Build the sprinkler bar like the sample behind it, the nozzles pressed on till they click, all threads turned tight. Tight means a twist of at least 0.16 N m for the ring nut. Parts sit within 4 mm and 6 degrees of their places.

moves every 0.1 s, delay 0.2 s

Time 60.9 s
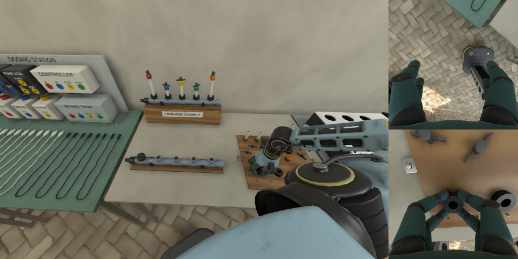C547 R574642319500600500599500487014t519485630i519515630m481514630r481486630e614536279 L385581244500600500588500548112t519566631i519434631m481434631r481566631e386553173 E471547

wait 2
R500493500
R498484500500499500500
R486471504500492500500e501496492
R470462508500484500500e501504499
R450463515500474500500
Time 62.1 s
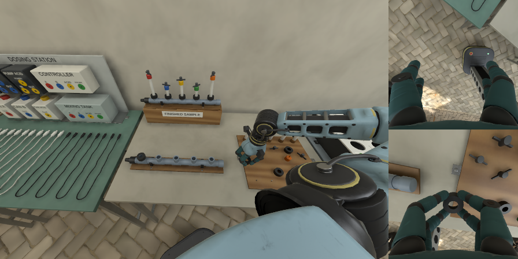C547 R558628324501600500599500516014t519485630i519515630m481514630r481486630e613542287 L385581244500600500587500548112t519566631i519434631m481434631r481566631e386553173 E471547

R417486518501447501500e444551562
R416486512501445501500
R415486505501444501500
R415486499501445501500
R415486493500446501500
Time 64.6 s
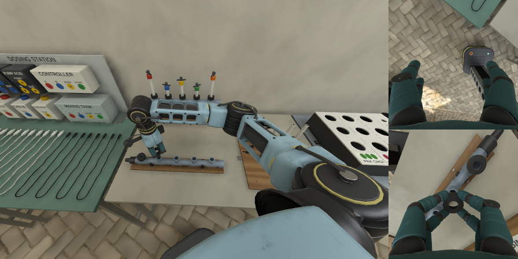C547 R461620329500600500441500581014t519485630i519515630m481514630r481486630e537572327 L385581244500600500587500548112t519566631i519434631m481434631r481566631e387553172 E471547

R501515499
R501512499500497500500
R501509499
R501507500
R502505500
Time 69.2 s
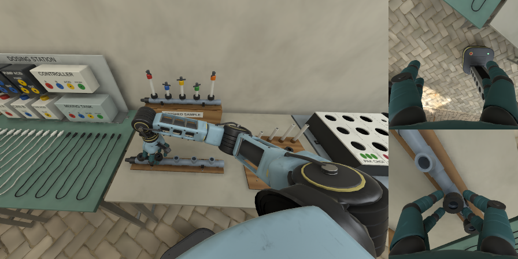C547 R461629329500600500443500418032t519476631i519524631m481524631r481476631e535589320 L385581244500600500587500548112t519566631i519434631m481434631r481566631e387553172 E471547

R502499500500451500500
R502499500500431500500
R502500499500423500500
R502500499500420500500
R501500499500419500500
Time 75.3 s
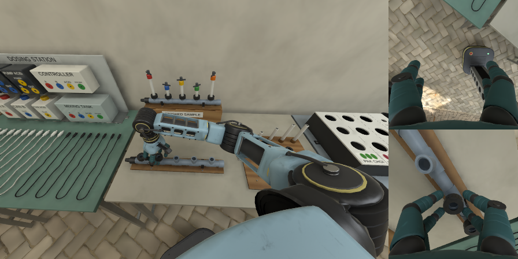C547 R461630329500600500447500415032t518476631i519524631m481525631r481476631e536587321 L385581244500600500588500548112t519566631i519434631m481434631r481566631e387553172 E471547

R501500499500419500500
R502500500500419500500
R502499500500419500500
R502499500500418500500
R501499499500418500500
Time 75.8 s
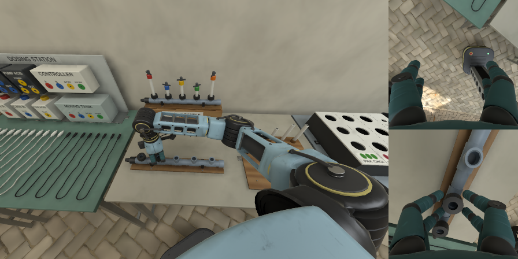C547 R461630329500600500544500410032t518476631i519524631m481524631r481476631e537582324 L385581244500600500588500548112t519566631i519434631m481434631r481566631e387553172 E471547

R501499500500418500500
R501499500500418500500
R502499500500418500500
R502499500500418501500
R502500499499419500500
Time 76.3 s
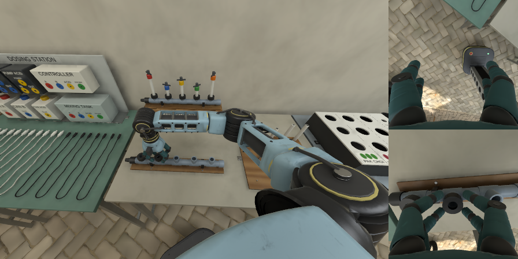C547 R461630329500600501599500489032t518476631i519524631m481524631r481476631e538577326 L385581244500600500588500548112t519566631i519434631m481434631r481566631e387553172 E471547

R501499499500419500500
R501500499500418500500
R501499500500418500500
R501499500499418500500e500495501
R501499500499418500500
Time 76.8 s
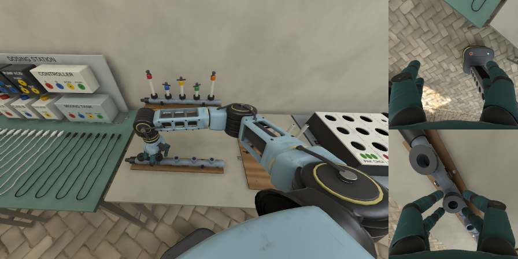C547 R461630329500600501544499590032t518476631i519524631m481524631r481476631e538572327 L385581244500600500587500548112t519566631i519434631m481434631r481566631e387553172 E471547

R501500500500422501500t500506500i500495501m500494500r500506500
R501500500500443501500t500512500i500489501m500488500r500512500
R502500499500467500500i500489500
Rt500504499i500493498m500493498r500508498
Rt500508496i500486494m500486494r500513494
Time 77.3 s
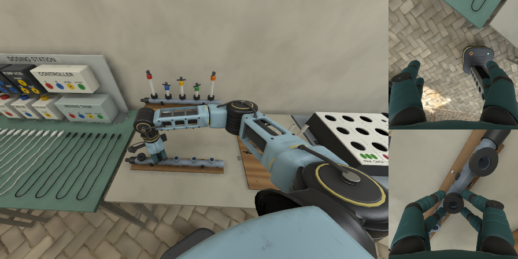C547 R461630329500600500443500582022t518481631i519520631m481519631r481481631e538570328 L385581244500600500588500548112t519566631i519434631m481434631r481566631e387553172 E471547

Rt500509495i500483492m500484492r500515493
R501499500500504500500i500484493m500485493r500513494
R501498500500525500500m500486494
R502498499500549500500i500486494
R502498499500568500500
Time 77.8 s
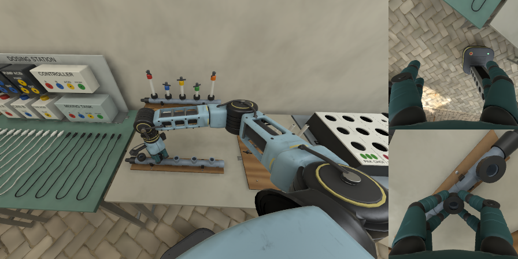C547 R461630329500600500434500575014t519486630i519516631m481515630r481487630e538570328 L386581244500600500587500548112t519566631i519434631m481434631r481566631e387553172 E471547

R502499499500577500500t500509497i500485494m500485494r500513494
R502499500500580500500t500511496i500482492m500483492r500516493
R502498500501581500500t499512495i500480491m500481491r500518491
R502498500501582500500t499513494i500479490m500480490r500519490
R502498500501582500500
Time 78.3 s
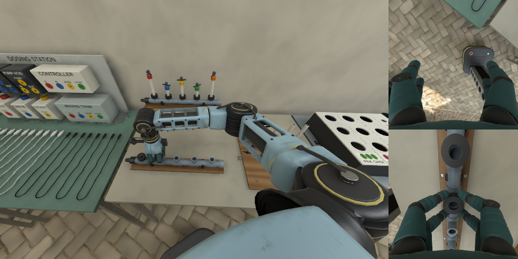C547 R461630329500600500511500599014t519486630i519515630m481514630r481487630e538572327 L386581244500600500587500548112t519566631i519434631m481434631r481566631e387553172 E471547

R502498500500582500500r500519491
R502498500500582500500e499513495
R502498500500582500500
R502498500501582500500
R502498500501582500500
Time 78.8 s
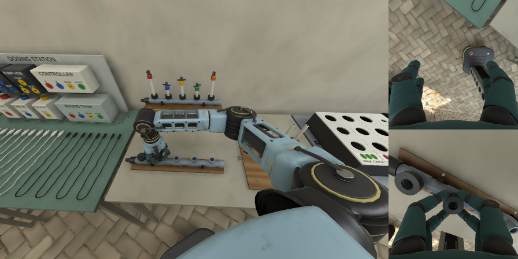C547 R461631329500600500594500533013t519485630i519514630m481514630r481487630e538576326 L386581244500600500587500548112t519566631i519434631m481434631r481566631e387553172 E471547

R502498500500582500500
R503498500500582500500
R503498500500582500500
R503498500500582499500
R503498500500582499500
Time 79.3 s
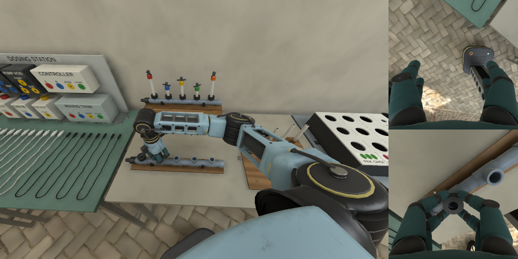C547 R461631329500600500579500438013t519486630i519514630m481514630r481487630e538581324 L386581244500600500588500548112t519566631i519434631m481434631r481566631e387553172 E471547

R503498500500582500500
R503498499500578500500t500510496i500485493m500485493r500515493
R503498499500558500500t500503499i500495498m500495498r500505498
Rt500499500i500501500m500501500r500499500
Rt500497500i500503500m500503500r500497500
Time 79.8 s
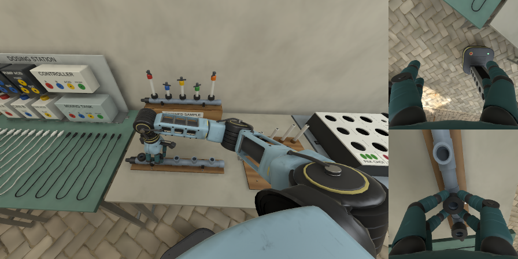C547 R461631329500600500469500405013t519486630i519515630m481514630r481487630e537586321 L386581244500600500588500548112t519566631i519434631m481434631r481566631e387553172 E471547

Rt500495500i500504500m500504500r500495500
Rt500492501i500507500m500507500r500491500
Rt500494501m500507500r500490500
R501500500500500500500
Rm500502500r500498500
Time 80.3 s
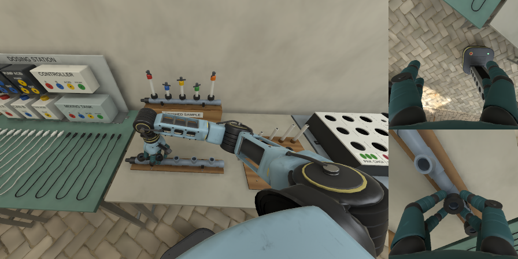C547 R461630329500600500443500418022t519481630i519519631m481519630r481482630e537587321 L386581244500600500588500548112t519566631i519434631m481434631r481566631e387553172 E471547

hold
hold
R501499499500475500500e499498501
R501499499500450500500
R501499500500431500500
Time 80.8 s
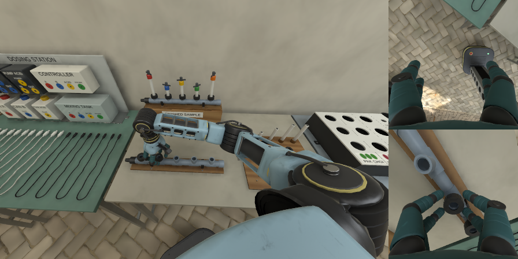C547 R461631329500600500443500418031t519477631i519524631m481525631r481475630e537587321 L385581244500600500588500548112t519566631i519434631m481434631r481566631e387553172 E471547

R501499500500423500500
R502500500500420500500
R502500499500419501500
R502499500500418501500
R501499500500418501500
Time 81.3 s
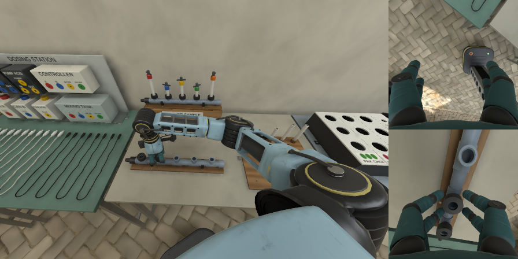C547 R461630329501600500522500403031t519477631i519524631m481525631r481475630e537583323 L385581244500600500587500548112t519566631i519434631m481434631r481566631e387553172 E471547

R501499499500418500500
R501499500500418500500
R502500500500418500500
R502500500500418500500
R502499500500419500500
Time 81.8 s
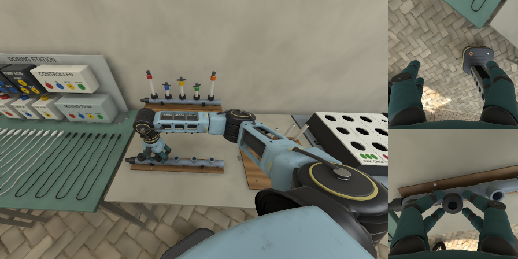C547 R461630329500600500597500478031t519477631i519524631m481525631r481475630e538578326 L385581244500600500588500548112t519566631i519434631m481434631r481566631e387553172 E471547

R501499499500419500500
R501499499500418500500
R501499499500418501500e500494502
R501499500499418501500
R502500500499418500500
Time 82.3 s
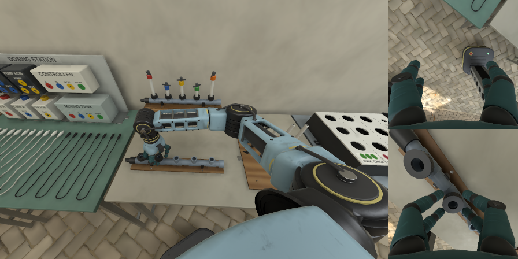C547 R461631329500600501563499578031t519477631i519524631m481525631r481475630e538573327 L385581244500600500587500548112t519566631i519434631m481434631r481566631e387553172 E471547

R502500500500418500500
R501499500500422500500t500505500i500495500m500495500r500505500
R501499500500443500500t500511500i500489500m500489500r500511500
Ri500489500
Rt499501500i500497500m500498500r500502500
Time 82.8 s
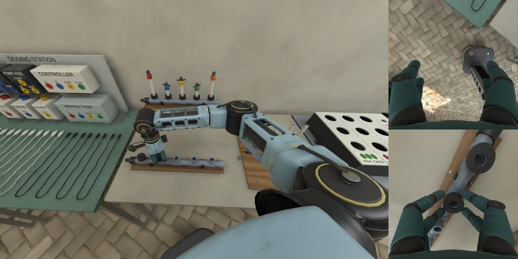C547 R461631329500600500458500591030t519478631i519523631m481524631r481476630e538571328 L385581244500600500588500548112t519566631i519434631m481434631r481566631e387553172 E471547

Rt499504498i500490496m500493497r500507497
Rt500509495i500484492m500487494r500513494
R502499499500503500500t500509496i500485493
R502499499500524501500i500485493m500488495r500512495
R502499499500549501500i500486494m500490496r500510496
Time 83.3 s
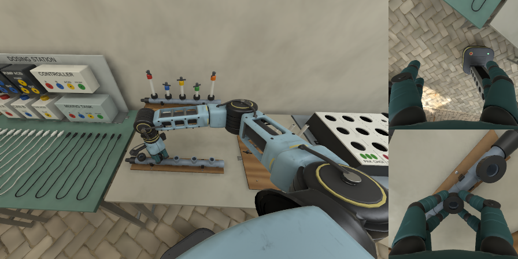C547 R461631329500600500434500575015t519486630i519516630m481515629r481486629e538570328 L386581244500600500587500548112t519566631i519434631m481434631r481566631e387553172 E471547

R502499499500568500500t500508497i500484493m500488495r500512495
R502499499500577500500t500510496i500482492m500485494r500514494
R502499500500580500500t499511495i500479491m500483493r500516493
R501499500500581500500t499511495m500484493
R501499499500582500500m500485493
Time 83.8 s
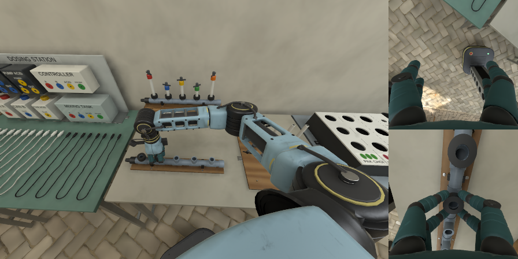C547 R461631329500600500501500600014t519486630i519516630m481513629r481486629e538571328 L386581244500600500587500548112t519566631i519434631m481434631r481566631e387553172 E471547

R502499499500582500500i500481491e499512496
R502499500500582500500
R502499500500582500500
R502499500500582500500
R502499500500582500500
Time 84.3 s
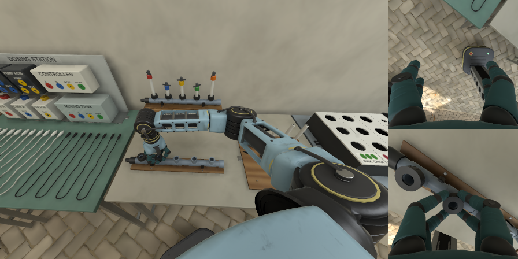C547 R461631329500600500590500543013t519486629i519515630m481513629r481486629e538575326 L386581244500600500587500548112t519566631i519434631m481434631r481566631e387553172 E471547

R502499500500582499500
R502499500500582499500
R502499500500582499500
R502499500500582500500
R502499500500582500500e497515492
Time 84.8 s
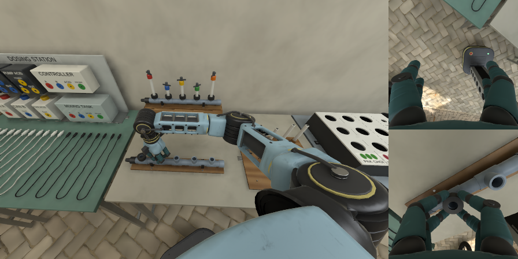C547 R461631329500600500585500447013t519486629i519515630m481513629r481486629e538580325 L386581244500600500587500548112t519566631i519434631m481434631r481566631e387553172 E471547

R503498500500582500500
R503499500500582499500
R503499500500578499500t500509497i500485494m500489496r500513495
R503499500500557500500t500503499i500495498m500496498r500504498
R503498499500533500500t500499500i500501500m500501500r500499500
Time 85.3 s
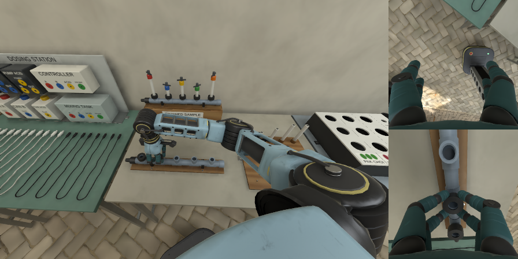C547 R461631329500600500479500402013t519486629i519515630m481513629r481486629e537585322 L386581244500600500587500548112t519566631i519434631m481434631r481566631e387553172 E471547

Rt500497500i500503500m500503500r500497500
Rt500495500i500504500m500504500r500495500
R502499499t499493501i500506500m500506500r500493501
Rm500507501r500493501
Rm500507501
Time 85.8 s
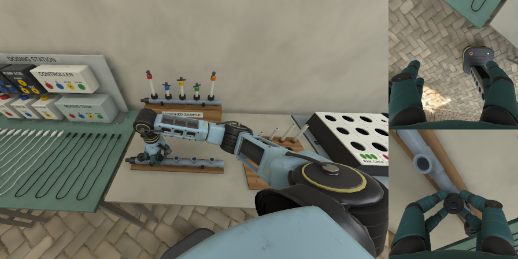C547 R461631329500600500442500418022t519482630i519520630m481518630r481482630e537588320 L386581244500600500588500548112t519566631i519434631m481434631r481566631e387553172 E471547

Rt500498501m500503501
Ri500501501r500499501
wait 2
R501493499
R503484500
R512468500500496500500e508482512
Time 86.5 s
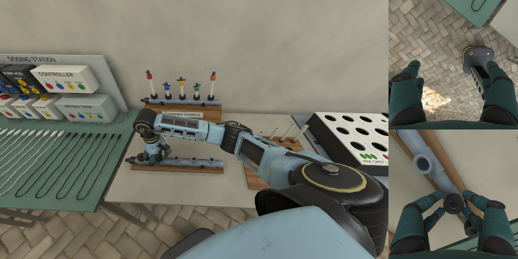C547 R461631329500600500443500418032t519476631i519524631m481524631r481476631e536588321 L385581244500600500588500548112t519566631i519434631m481434631r481566631e387553172 E471547

R524456501500491500500e522468520
R545458503500483500500e543461523
R564469506500477500500i500499500m500499500e561467517
R577484508499471500500e576477507
R583495509499467499500
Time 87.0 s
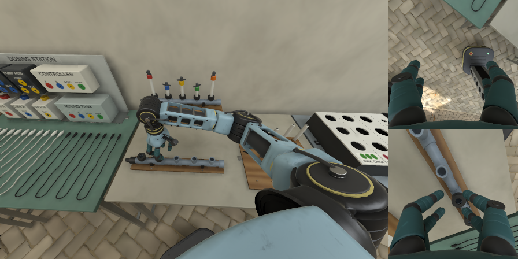C547 R467619329500600500449500414032t519476631i519524631m481524631r481476631e543580326 L386581244500600500587500548112t519566631i519434631m481434631r481566631e387553172 E471547

R586502509499464499500
R586506508500462499500
R586507507500460499500
R586508504500458499500
R587508501500457499500
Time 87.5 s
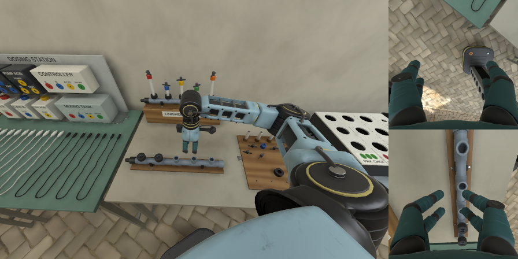C547 R501617333499600500496500400031t519476631i519523631m481523631r481476631e574572324 L385581244500600500587500548112t519566631i519434631m481434631r481566631e387553172 E471547

R587508497500456499500
R586508492500456499500
R584508488500456499500
R583508484500457499500
R582507480500458499500e529448429
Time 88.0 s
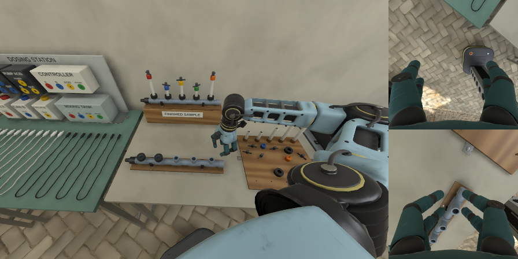C547 R535620333499600500552501415031t519476631i519523631m481523631r481476631e603558306 L385581244500600500587500548112t519566631i519434631m481434631r481566631e386553172 E471547

R582507477500459499500
R582507475500461499500
R581507474500463499500
R580508473500465499500
R575509476500469500500e496476450
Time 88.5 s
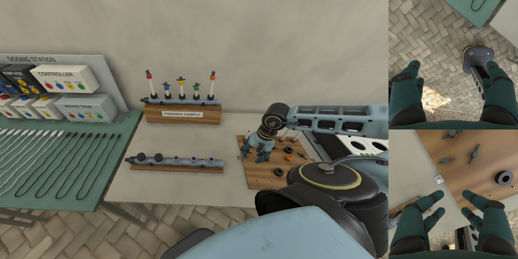C547 R567624326500600500590500456031t519476631i519523631m481523631r481476631e615537279 L385581244500600500587500548112t519566631i519434631m481434631r481566631e386553173 E471547

R568510480500473500500e496486461
R553511486500480499500
R538512490500487499500
R522509495500493499500
hold
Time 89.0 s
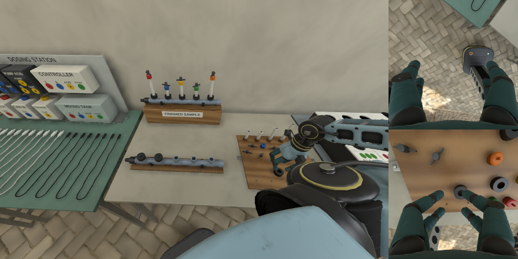C547 R592627318499600500599501490031t519476631i519523631m481523631r481476631e613528260 L385581244500600500588500548112t519566631i519434631m481434631r481566631e386553173 E471547

R503502499
hold
hold
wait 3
R499500500
hold
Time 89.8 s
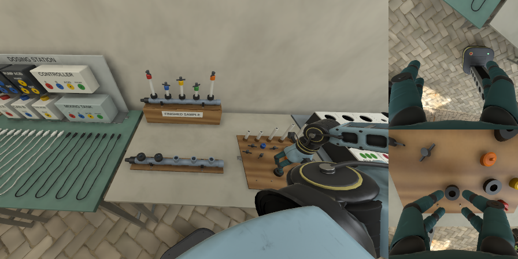C547 R597630317500600500600500496031t519476631i519523631m481523631r481476631e613528259 L385581244500600500587500548112t519566631i519434631m481434631r481566631e386553173 E471547

hold
hold
R499507499
R499514499
R499523499
R499529499
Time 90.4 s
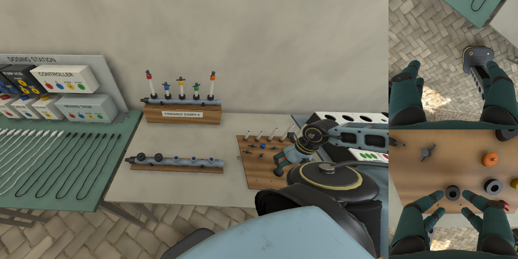C547 R597631317500600500600500496031t519476631i519523631m481523631r481476631e613528259 L385581244500600500587500548112t519566631i519434631m481434631r481566631e386553173 E471547

R500528499
R499522500
R500513499
R500506499
hold
